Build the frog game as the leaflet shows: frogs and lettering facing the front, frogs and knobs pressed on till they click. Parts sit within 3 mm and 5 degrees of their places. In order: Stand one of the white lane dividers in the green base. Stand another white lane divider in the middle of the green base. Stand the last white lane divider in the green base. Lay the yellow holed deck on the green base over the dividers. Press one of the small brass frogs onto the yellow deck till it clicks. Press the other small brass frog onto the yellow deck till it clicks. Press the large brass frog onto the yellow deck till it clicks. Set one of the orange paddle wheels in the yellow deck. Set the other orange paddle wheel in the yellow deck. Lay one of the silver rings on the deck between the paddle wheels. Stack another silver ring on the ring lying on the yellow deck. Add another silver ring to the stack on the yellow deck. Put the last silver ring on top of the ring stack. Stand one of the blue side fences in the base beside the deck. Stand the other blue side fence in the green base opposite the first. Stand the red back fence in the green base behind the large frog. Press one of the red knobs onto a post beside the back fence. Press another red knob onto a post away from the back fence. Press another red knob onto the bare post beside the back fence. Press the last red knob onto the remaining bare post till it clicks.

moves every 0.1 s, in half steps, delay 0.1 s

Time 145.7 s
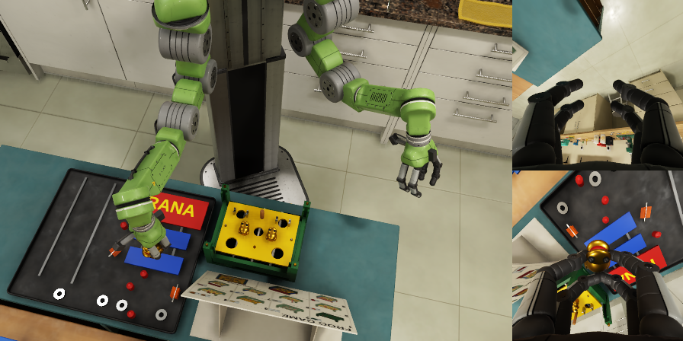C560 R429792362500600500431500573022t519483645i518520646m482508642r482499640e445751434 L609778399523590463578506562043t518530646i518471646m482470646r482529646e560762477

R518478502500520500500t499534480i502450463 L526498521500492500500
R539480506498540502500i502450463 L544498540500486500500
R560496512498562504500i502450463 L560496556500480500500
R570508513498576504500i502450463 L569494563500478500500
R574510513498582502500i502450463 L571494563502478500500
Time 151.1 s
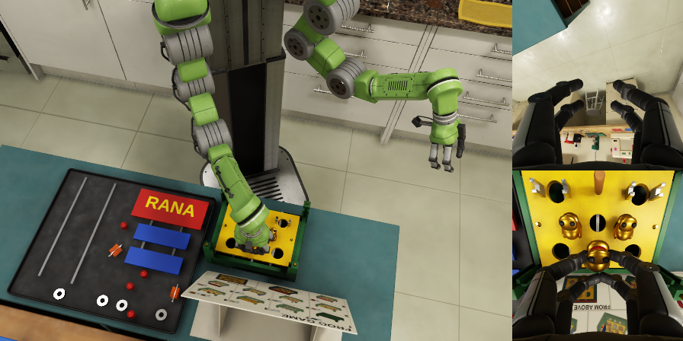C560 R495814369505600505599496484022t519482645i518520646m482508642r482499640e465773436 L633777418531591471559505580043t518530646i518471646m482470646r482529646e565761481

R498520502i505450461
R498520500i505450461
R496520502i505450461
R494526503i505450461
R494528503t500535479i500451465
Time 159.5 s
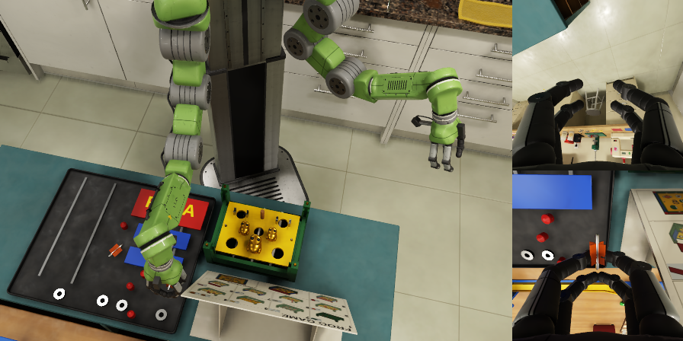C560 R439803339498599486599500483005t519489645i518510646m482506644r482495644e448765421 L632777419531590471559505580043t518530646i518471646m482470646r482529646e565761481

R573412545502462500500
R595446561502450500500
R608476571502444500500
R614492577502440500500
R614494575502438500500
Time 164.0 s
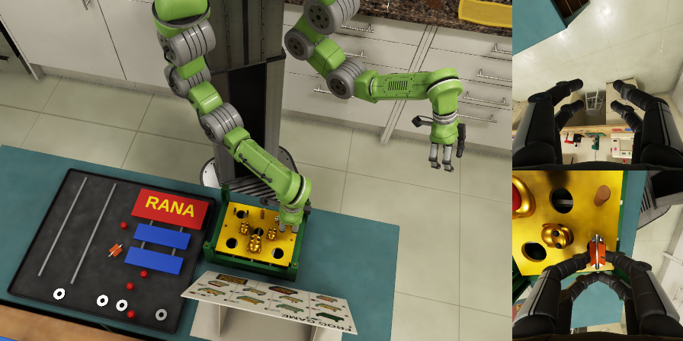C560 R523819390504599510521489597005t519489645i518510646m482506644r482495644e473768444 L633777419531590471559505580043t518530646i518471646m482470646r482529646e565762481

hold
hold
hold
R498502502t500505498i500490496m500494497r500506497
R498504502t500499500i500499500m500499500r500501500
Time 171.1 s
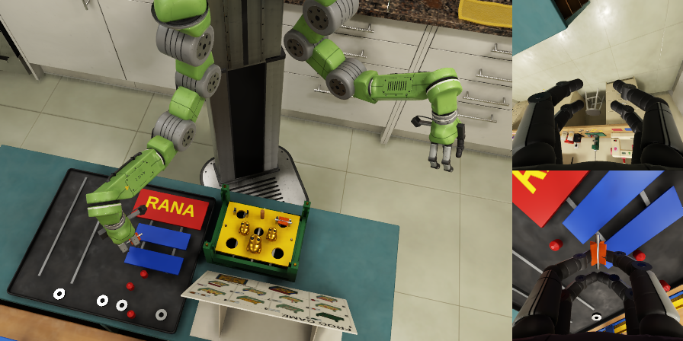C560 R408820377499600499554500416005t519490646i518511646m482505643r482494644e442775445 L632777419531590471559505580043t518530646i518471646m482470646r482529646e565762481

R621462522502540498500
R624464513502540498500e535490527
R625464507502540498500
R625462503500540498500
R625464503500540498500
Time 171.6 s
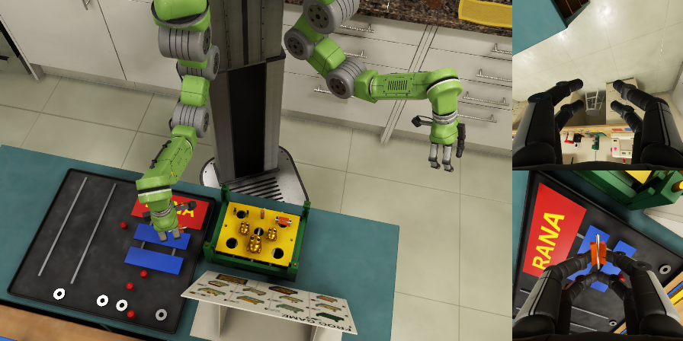C560 R441809380499600499520500402005t519490646i518511646m482505644r482494644e451773452 L632777418531591471559505580043t518530646i518471646m482470646r482529646e565762481

R621464520502538498500
R617466542502536498500t500510495i500483492m500490495r500510495
R607470565500534498500t500510496
R597480578500532498500
R580516576502528498500e494496555
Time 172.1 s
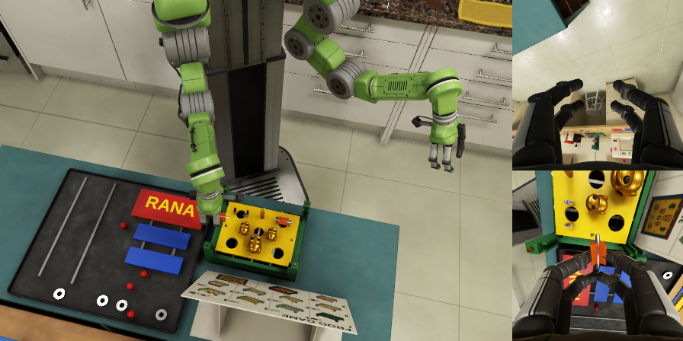C560 R471801392499600499488499401005t519490646i518511646m482505644r482493644e455767462 L633777419531590471559505580043t518530646i518471646m482470646r482529646e565762481

R565552564502522498500e489522545 Le500498500
R538564538
R514558515500504498500
R502536504t500509496i500484493m500491496r500509496
R500518502
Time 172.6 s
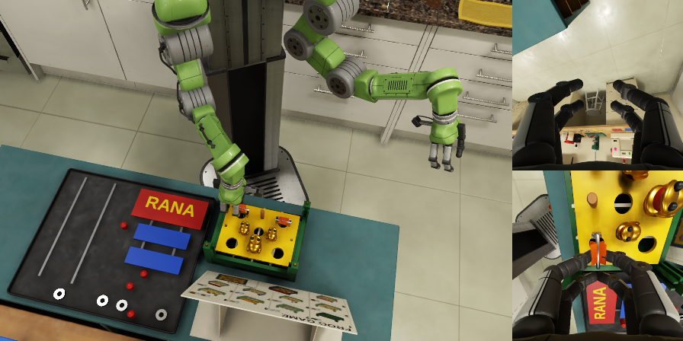C560 R480814400499600500477499403005t519490646i518511646m482505644r482493644e453775469 L633777418531591471559505580043t518530646i518471646m482470646r482529646e565761481

R498506502
R498504504
Ri500485493m500492496r500508496
Rt500508496
hold
hold
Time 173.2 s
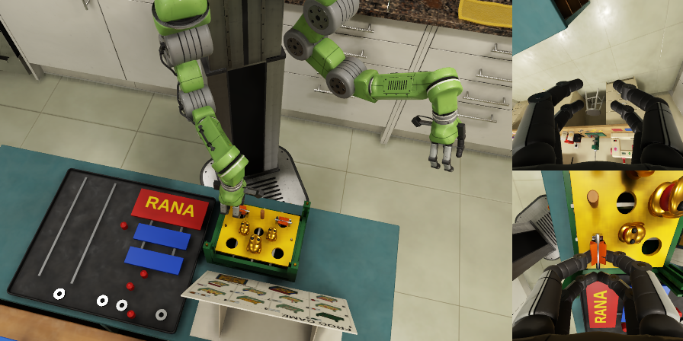C560 R480816401500600499477499403005t519490646i518511646m482505644r482493644e453775469 L633777419531590471559505580043t518530646i518471646m482470646r482529646e565761481

Rt500510496i500483493m500490496r500510496
Rt500511495i500482491m500489494r500512494
R496498502i500481491m500488494
hold
Ri500482492m500489495r500511495
hold
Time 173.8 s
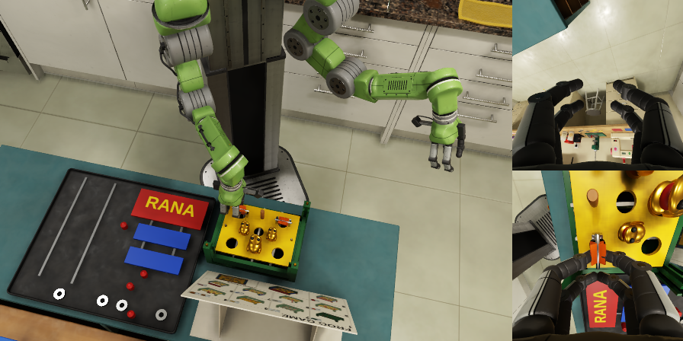C560 R480816401500600499477499403005t519490645i518511646m482505644r482493644e453775469 L633777419531590471559505580043t518530646i518471646m482470646r482529646e565761481

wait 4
R498506502490502501500t500510496i500483492m500490495r500510495
R500510504482502504500
R500510504486500503500
R500508504494500501500
R498510502
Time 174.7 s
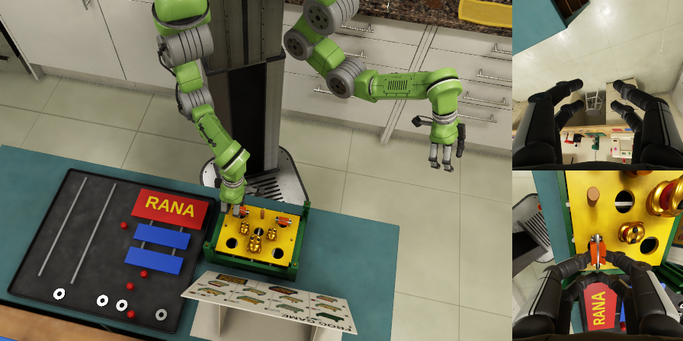C560 R480818401498600491477490403005t519490646i518511646m482505644r482493644e451779473 L633777419531590471559505580043t518530646i518471646m482470646r482529646e565761481

R498508500t500509496i500484493m500491496r500509496
hold
Ri500485493
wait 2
R498504502t500504498i500492497m500496498r500504498
R500506500t500499500i500499500m500499500r500501500
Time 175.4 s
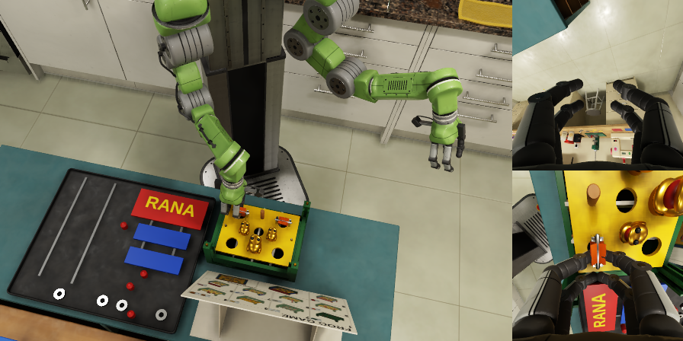C560 R480819401498600491477490403005t519490646i518511646m482505644r482493644e451780474 L633777419531590471559505580043t518530646i518471646m482470646r482529646e565761481

R500506500i500501500m500501500r500499500
Rt500499500i500502500m500502500r500499500
Rt500498500i500502500m500502500r500498500
R498498502t500497500i500503500m500503500r500497500
R498496502t500491500i500508500m500510501r500492501
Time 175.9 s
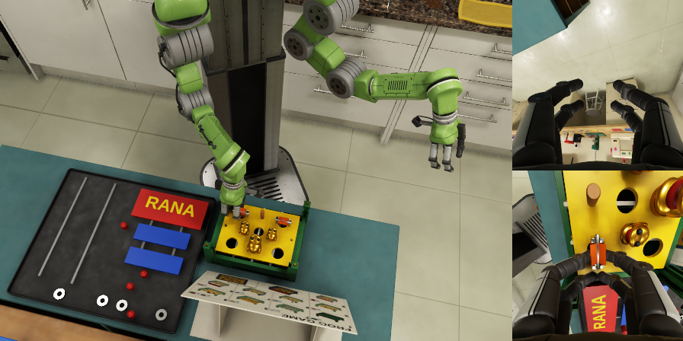C560 R480820401498600491477490403010t519488646i518513646m482507644r482491644e451780474 L633777419531590471559505580043t518530646i518471646m482470646r482529646e565761481

R498490502m500511501r500491501
R496468500t500495501m500510502r500492502
R493440495i500502500r500495501
R482416478500496502500m500503501r500497501
R470410463
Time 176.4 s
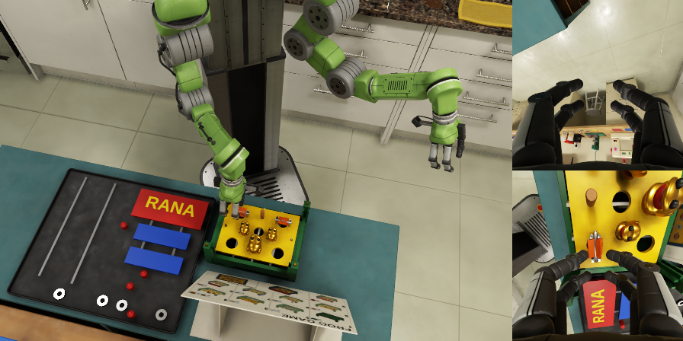C560 R479811400498600490477490403025t519480647i518521646m482519646r482481646e452774471 L633777419531590471559505580043t518530646i518471646m482470646r482529646e565761481

R477438472500498502500
R491476491500498502500m500501500r500499500
R498498500
hold
hold
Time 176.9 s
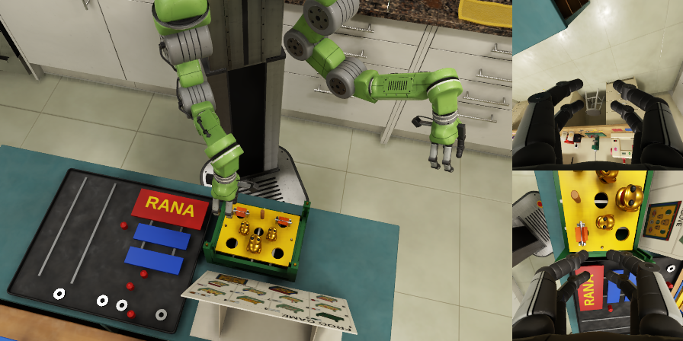C560 R476801395497600491480490403025t519480647i518521646m482520646r482480646e454769467 L633777418531590471559505580043t518530646i518471646m482470646r482529646e565761481

hold
hold
R467492457502496502500t500495500i500504500m500504500r500495500
R433488414503490506500t500490500i500510500m500510500r500490500
R417496398503488508500t500487500i500513500m500513500r500487500e508478421
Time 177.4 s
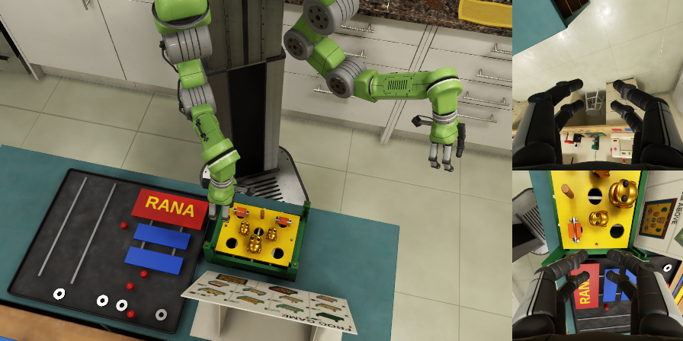C560 R469799386495600492483491402033t519475647i518524646m482524646r482476646e455767460 L633777419531590471559505580043t518530646i518471646m482470646r482529646e565761481

R413512398501488508500e500484422
R406520405501488508500e492494426
R397522420501486510500e485504431 Le500500500
R387522439499484510500
R379524460499482512500
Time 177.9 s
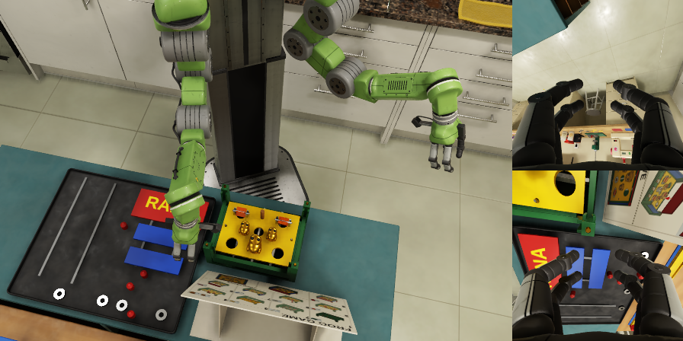C560 R443805363489599494496494400052t519466647i518534646m482534646r482466646e452765441 L633777418531590471559505580043t518530646i518471646m482470646r482529646e565761481

R374526483499482512500
R369528497499482512500
R367530500499482514500e468504497
R371530495499482514500e467500491
R372530487499482514500
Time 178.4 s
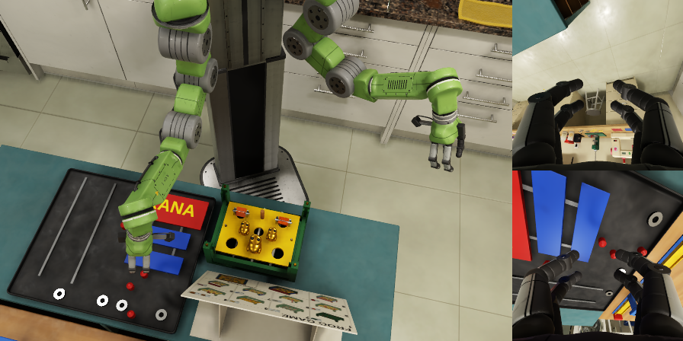C560 R408812360479598493513495401052t519466647i518534646m482534646r482466646e443766437 L632777419531590471559505580043t518530646i518471646m482470646r482529646e565761481

R373532479499480514500
R374530467499480514500
R376530463497480514500
R377528456497482514500
R381528454497482514500
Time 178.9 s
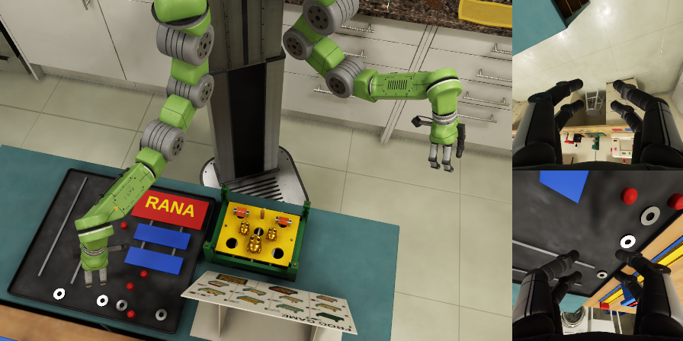C560 R375821351470595489531499405052t519466647i518534646m482534646r482466646e430765426 L632777418531590471559505580043t518530646i518471646m482470646r482529646e565761481

R384526450495482513500
R392524451495484513500
R418524462497488510500
R449524477497492506500
R477516490
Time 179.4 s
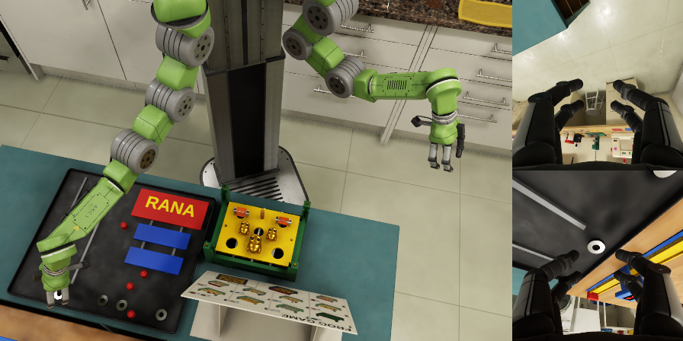C560 R350828340464592484542501409052t519466647i518534646m482534646r482466646e416756413 L632777418531590471559505580043t518530646i518471646m482470646r482529646e565761481

R494506499
hold
R502502504
hold
hold
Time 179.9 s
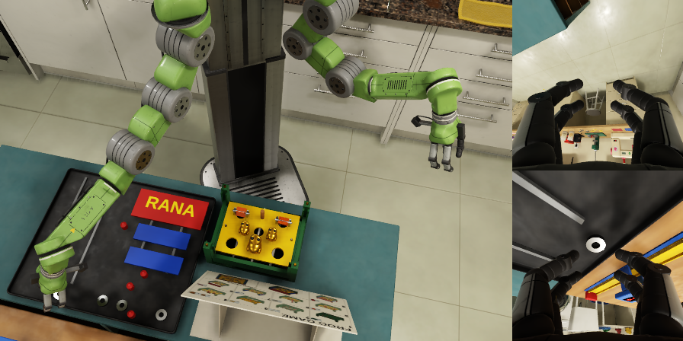C560 R349830340464592483543500410052t519466647i518534646m482534646r482466646e415756413 L632777418531590471559505580043t518530646i518471646m482470646r482529646e565761481

hold
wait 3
R502496502
R504496502
hold
hold
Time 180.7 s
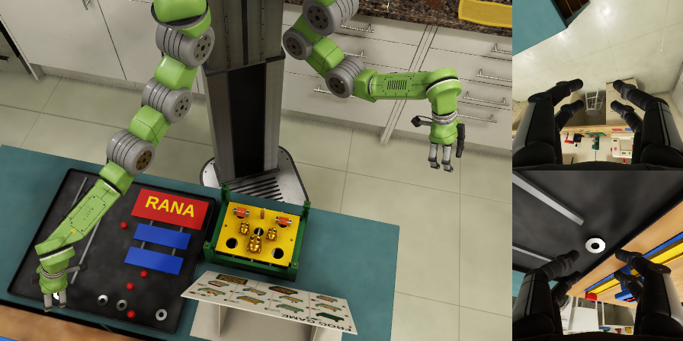C560 R350830340464592483543500410052t519466647i518534646m482534646r482466646e415756413 L632777418531590471559505580043t518530646i518471646m482470646r482529646e565761481

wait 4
R501506506500498502500t500506500i500495500m500495500r500505500
R499514508t500512500i500489500m500489500r500511500
R499514506t500512500i500488500m500488500r500512500
R500506502498500500500t500513500i500488500m500488500r500512500
R502506502t500513500i500488500m500488500r500512500
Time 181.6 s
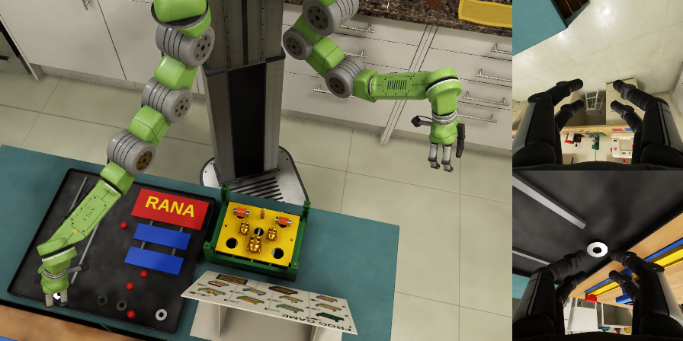C560 R349832340463591482543500410027t519479647i518523646m482522647r482477647e415757413 L632777418531590471559505580043t518530646i518471646m482470646r482529646e565761481

R502506504t500506500i500488500m500488500r500512500
Rt500506500i500495500m500495500r500505500
R502504504i500500499m500495500r500505500
R500504504t500507497i500493496m500494497r500505497
Rt500512495i500484494m500487494r500513494
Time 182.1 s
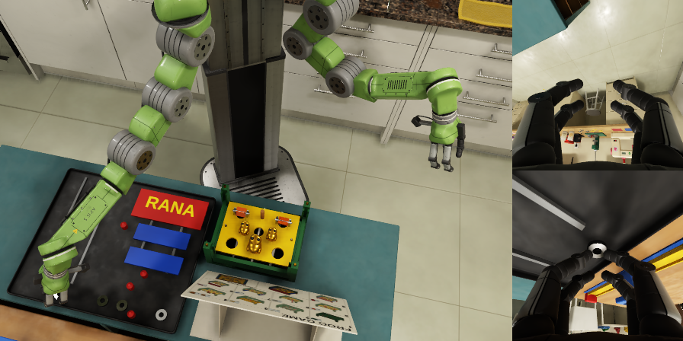C560 R349833340463591482543500410015t519487647i518518647m482511646r482489646e415757413 L632777419531590471559505580043t518530646i518471646m482470646r482529646e565761481

Rt500515493i500478491m500483491r500517491
R502504504m500488494r500513494
Rr500510495
R502498504
R507476505500498500500
R517452508500496500500t500512495i500481493m500493497r500507497
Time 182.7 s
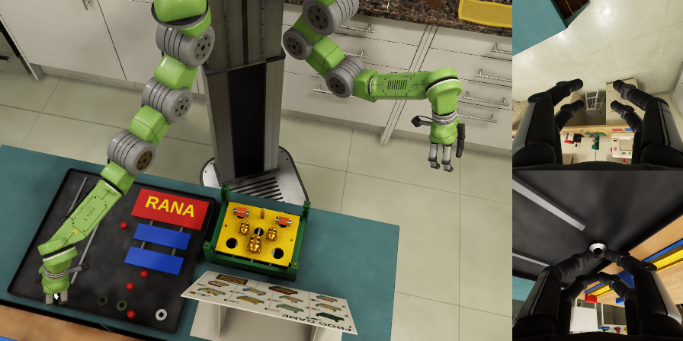C560 R350831341463591482544500410013t518487647i518517647m482506643r482494643e416758414 L632777418531590471559505580043t518530646i518471646m482470646r482529646e565761481

R550442519500486500500t500511495i500484494m500495498r500505498
R586446533500478500500t500512495i500482493m500493497r500507497
R611456543500472500500t500513493i500480491m500490495r500509495
R617464544500470500500t500514494i500479491r500510495e570530573 Le500502498
R621470540502468500500
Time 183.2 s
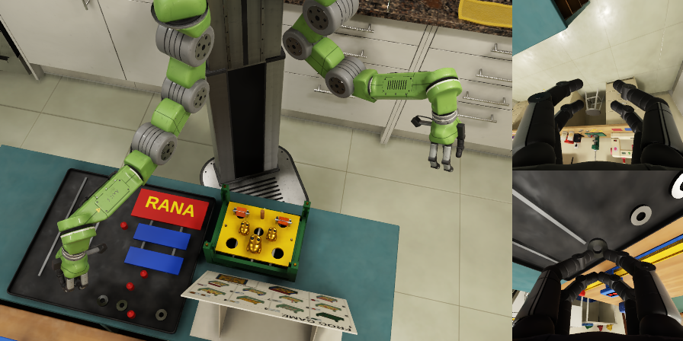C560 R372819348467591474561499421013t518487647i518516647m482506643r482494643e431768431 L632777419531591471559505580043t518530646i518471646m482470646r482529646e565761481

R620470536502466500500t500514494
R620472532502466500500
R621468526500466498500
R623468520500466498500
R624470517502466498500
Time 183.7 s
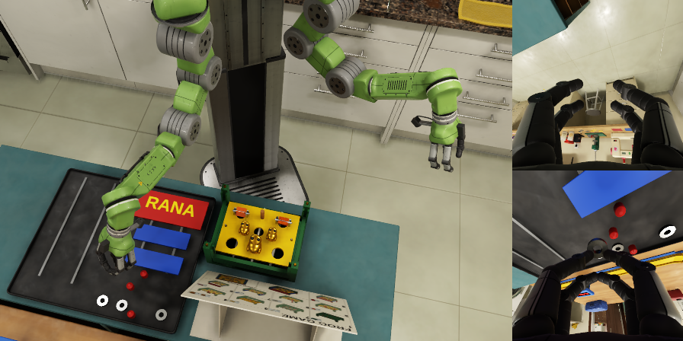C560 R404811355476591466582500443013t518487647i518516647m482506643r482494643e445772447 L632777418531590471559505580043t518530646i518471646m482470646r482529646e565761481

R624470511502466498500
R625470507502468498500
R625472505500468500500
R625472503500468500500
R625472501500470498500
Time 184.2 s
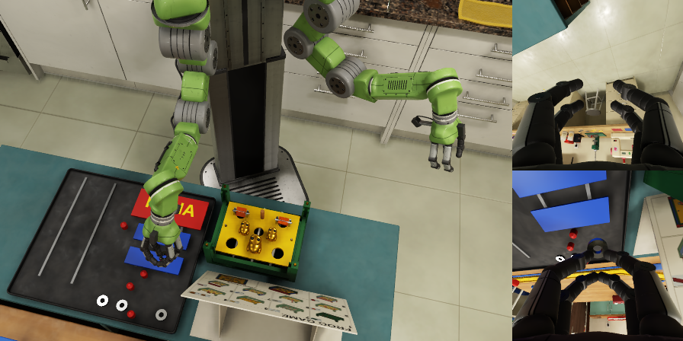C560 R438803356486591461595501469013t518487647i518516647m482506643r482494643e452771454 L632777418531590471559505580043t518530646i518471646m482470646r482529646e565761481

R625472503502470498500
R624474515502470498500
R619474528500470498500
R615474546500470498500
R607472561500470498500
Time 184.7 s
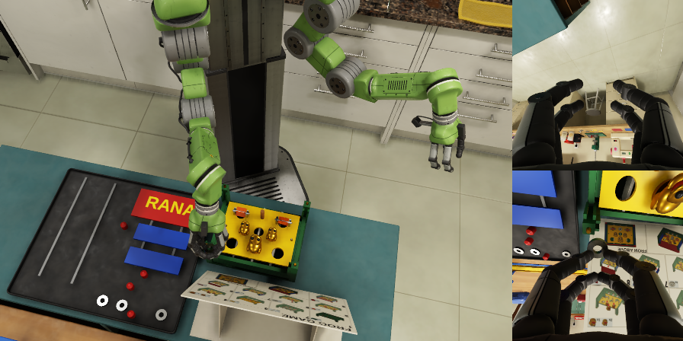C560 R471796362498591459600501495013t518487647i518516647m482506643r482494643e456769456 L633777418531590471559505580043t518530646i518471646m482470646r482529646e565761481

R598474576500472498500
R591476587502472498500
R584480594502472500500
R580488594502474500500
R569522583502478498500e476506539
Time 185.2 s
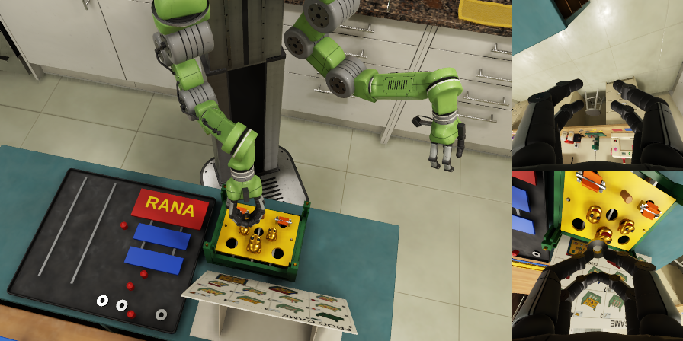C560 R495790384508591460598501520013t518487647i518516647m482506643r482494643e454768467 L633777419531590471559505580043t518530646i518471646m482470646r482529646e565761481

R555556565502482498500e473516535
R530566539
R512558517500496498500
R503536506500498498500
R498518502t500510496i500485494m500495498r500504498
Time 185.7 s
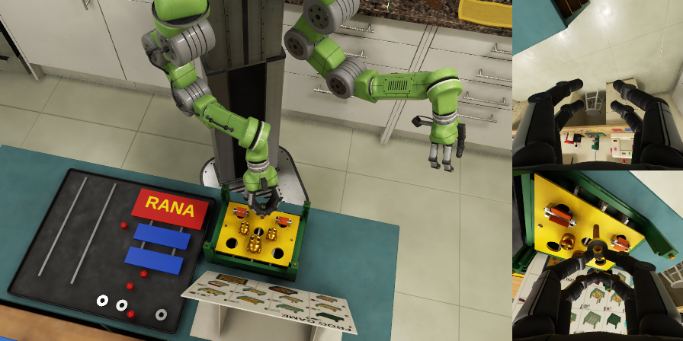C560 R503804393512591461596500528013t518487647i518516647m482506643r482494643e449773473 L633777418531591471559505580043t518530646i518471646m482470646r482529646e565761481

Rt500508496i500487495m500497499r500502499
R498502502t500506497i500490496m500500501r500500501
hold
Rr500501500
Rm500499499
hold
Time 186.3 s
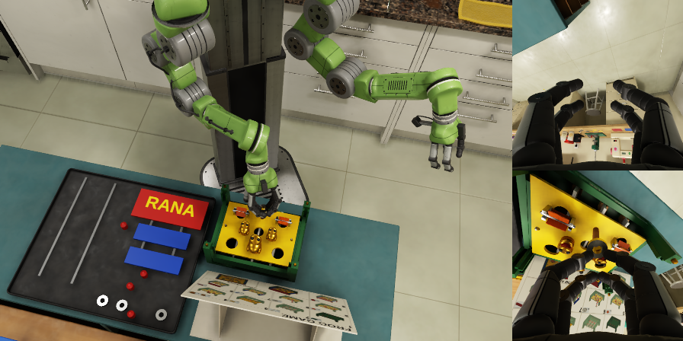C560 R503805393512591461596500529013t518487646i518516647m482507644r482493644e449773473 L633777418531590471559505580043t518530646i518471646m482470646r482529646e565761481

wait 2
R496500502
hold
R496500500
hold
R498500502
hold
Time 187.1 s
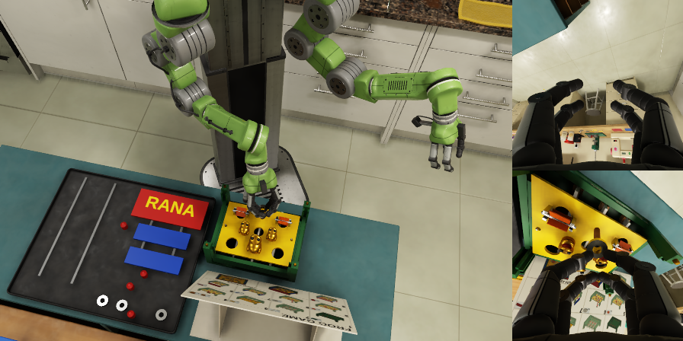C560 R503805393512591461596500529013t518487646i518516647m482507644r482493644e449773474 L633777419531590471559505580043t518530646i518471646m482470646r482529646e565761481

hold
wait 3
R500498496515500505500
R501496490531500507500
R501496486537500508500t500507497i500489496m500498499r500502499
R501500490533500507500
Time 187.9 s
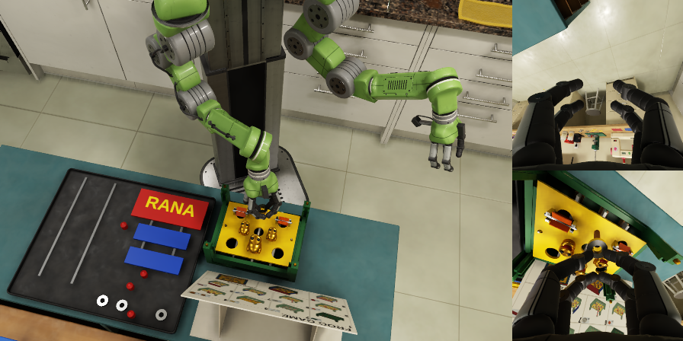C560 R503805392508597478596499529013t518487646i518516647m482507644r482493644e456770465 L633777419531590471559505580043t518530646i518471646m482470646r482529646e565761481

R501502494521500504500i500490496m500499499r500501499
R498502500
R496502504
hold
hold
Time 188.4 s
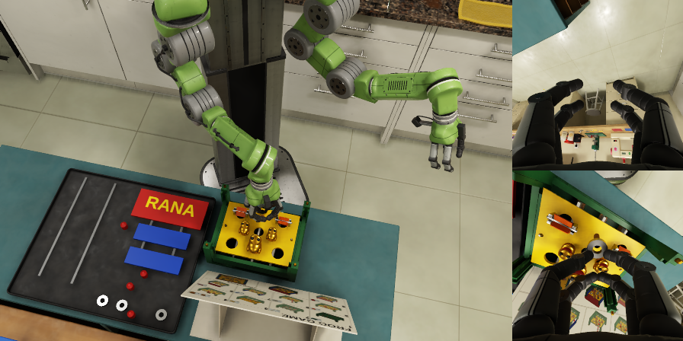C560 R503806391506599487596498528013t518487646i518516647m482507644r482493644e458767461 L633777419531590471559505580043t518530646i518471646m482470646r482529646e565761481

hold
hold
hold
R498502500502500500500
R500506500502500502500
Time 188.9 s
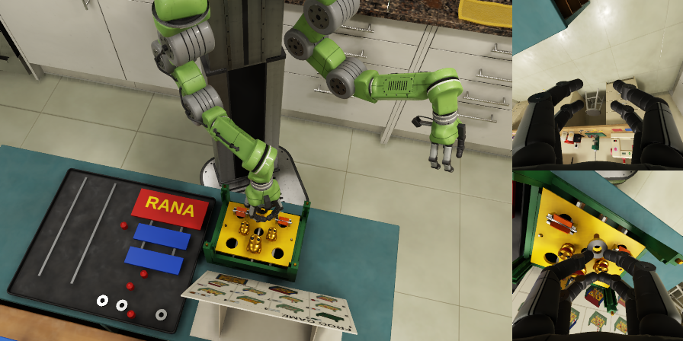C560 R503806391506599487596498528013t518487646i518516647m482507644r482493644e458767460 L633777419531590471559505580043t518530646i518471646m482470646r482529646e565761481

R500512500
R498514500
R498514500
R498514502
hold
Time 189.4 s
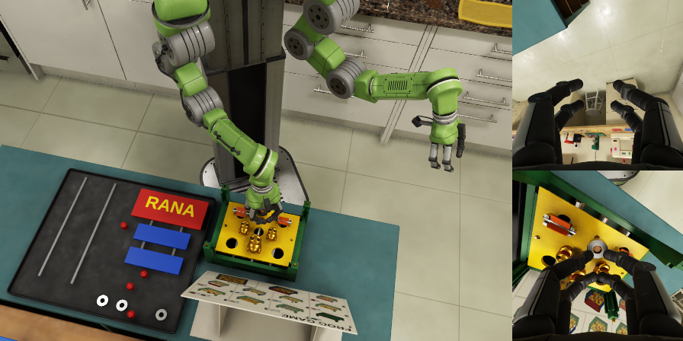C560 R503810391505599488596498528013t518487646i518516647m482507644r482493644e458769460 L633777419531590471559505580043t518530646i518471646m482470646r482529646e565761481

R498502502
hold
hold
R498520502t500506498m500499500
R498538502t500500499i500497498m500505501r500494501
R498540500t500488500i500509500m500518503r500482503
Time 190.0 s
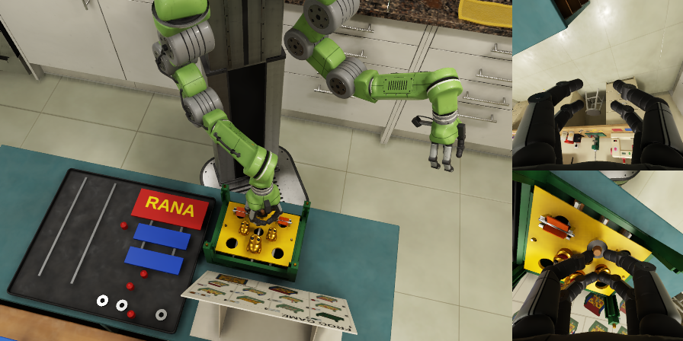C560 R503815391505599488596498528013t518486647i518516646m482508644r482492644e458771461 L633777419531590471559505580043t518530646i518471646m482470646r482529646e565761481

R500530500t500481500i500517500m500525503r500475503
R498516502t500482500i500518501m500522502r500478502
R498498502t500489500
R496470500r500494500
R492444499500502500500m500503500
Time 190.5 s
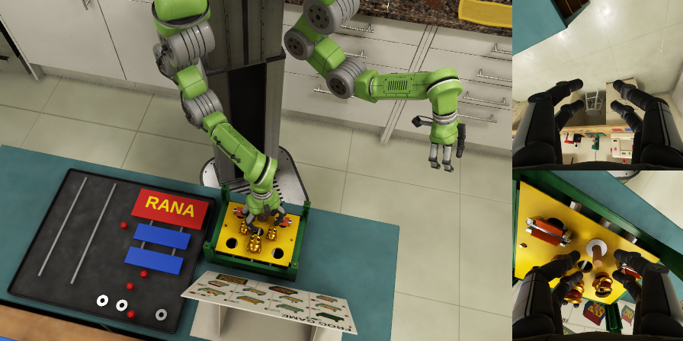C560 R503817391506599487596498528051t518466647i518533647m482533647r482467647e458772461 L633777419531590471559505580043t518530646i518471646m482470646r482529646e565761481

R477418490500506500500
R456408480498512500500
R424426468498520502500
R401454454498526502500
R388482447496530502500
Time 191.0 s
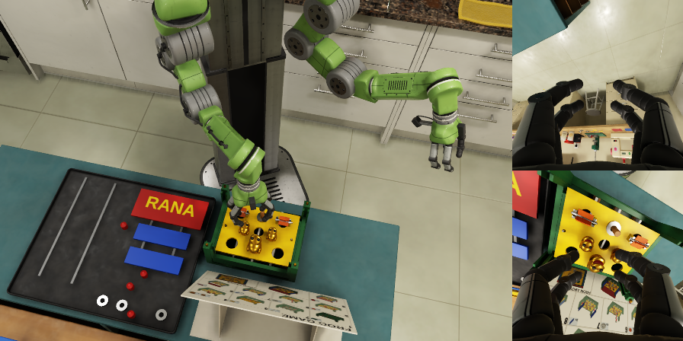C560 R488798384504599486599499515052t518466647i518534647m482534647r482466647e457764459 L633777419531590471559505580043t518530646i518471646m482470646r482529646e565761481

R384500446496532502500
R382510446496534502500
R382512446496534504500
R382512446494532505500e486502465
R382512446494532505500e484500463
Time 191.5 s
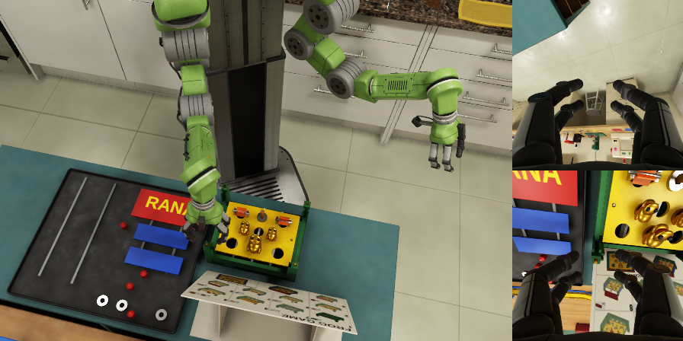C560 R457800369497598483599500485052t518466647i518534647m482534647r482466647e454765452 L633777418531590471559505580043t518530646i518471646m482470646r482529646e565761481

R384512446494532503500
R384512446494532503500
R382510446494532505500
R382510446494532505500
R384510446494532503500
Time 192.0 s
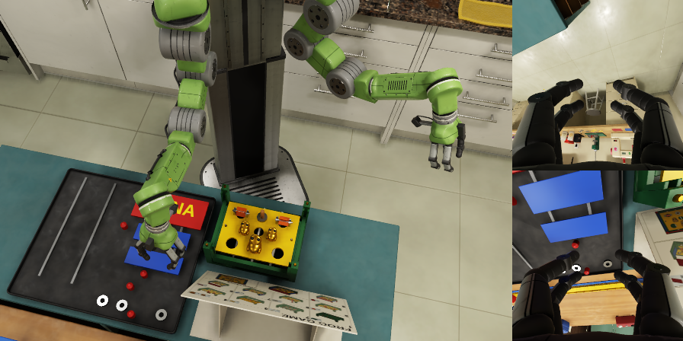C560 R426803354490598481590501457052t518466647i518534647m482534647r482466647e447765438 L633777418531590471559505580043t518530646i518471646m482470646r482529646e565761481

R384512446494532503500
R384512446494532503500
R386514445494532503500
R390528447494532505500
R397548452494530505500
